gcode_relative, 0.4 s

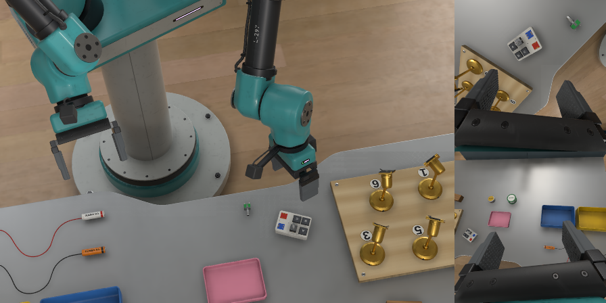R 570 -305 314, 78 -17 -60, -17 -98 5, 94. L 704 50 121, 23 -3 -97, -97 4 -23, 94. Camera 1292 -445 1398, -47 27 -84, 54 84 -3

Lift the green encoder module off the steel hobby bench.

T1 G91 G1 X17.3 Y-0.4 Z-4.0 A-12.5 B-7.4 C6.8 S94.0
T2 G91 G1 X-38.8 Y-57.2 Z-49.2 A0.5 B9.5 C13.0 S94.0
